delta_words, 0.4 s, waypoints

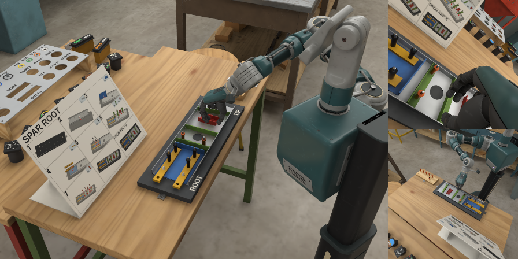R 61 900 1123, 0 100 0, -92 0 40, 25, tips 15 27 124, 24 67 125, 6 67 125, -10 40 66, -21 39 60. Base. Camera 1013, 0 64 77, 100 0 0

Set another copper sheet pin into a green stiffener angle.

R right 40 down 2 away 144 tipleft 1 close 1t500500499i500500500m500500500r500500499l500500500 B500500500
